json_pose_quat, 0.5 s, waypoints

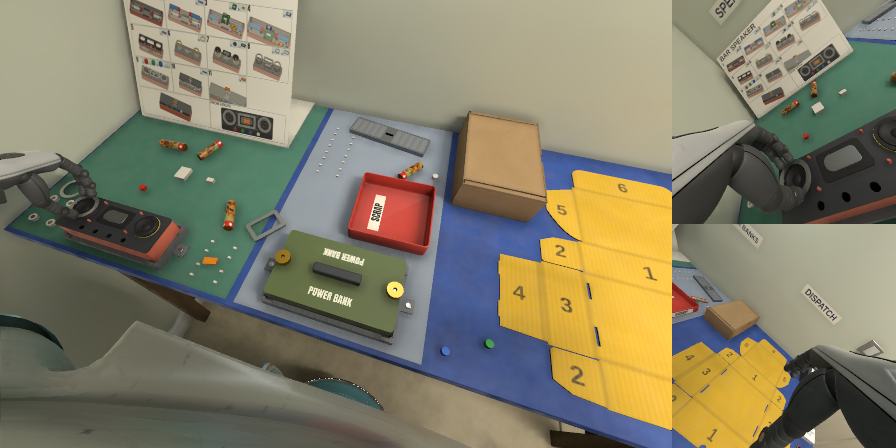R 313 -454 312, 0 0 -100, 100 0 0, 96, tips 15 -12 123, 21 106 124, 4 106 125. L 309 564 69, 2 -3 -100, -96 -28 -1, 33, tips 14 -21 125, 24 -68 125, 6 -71 125. Base. Head 18 57. Camera 156 20 471, 52 17 -84, 31 -95 0
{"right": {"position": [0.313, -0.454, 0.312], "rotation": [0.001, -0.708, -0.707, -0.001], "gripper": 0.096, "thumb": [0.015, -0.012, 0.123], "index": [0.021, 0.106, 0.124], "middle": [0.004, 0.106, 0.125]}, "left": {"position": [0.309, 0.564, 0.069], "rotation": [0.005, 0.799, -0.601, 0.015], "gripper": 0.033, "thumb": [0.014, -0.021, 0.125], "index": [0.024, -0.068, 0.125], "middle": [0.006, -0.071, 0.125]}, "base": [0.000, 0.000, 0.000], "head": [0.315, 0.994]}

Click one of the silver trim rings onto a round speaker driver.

{"right": {"position": [0.314, -0.453, 0.313], "rotation": [0.000, -0.707, -0.707, 0.001]}, "left": {"position": [0.306, 0.565, 0.052], "rotation": [0.013, 0.799, -0.601, 0.010], "gripper": 0.019, "thumb": [0.017, -0.042, 0.120], "index": [0.023, -0.061, 0.124], "middle": [0.006, -0.063, 0.122]}}
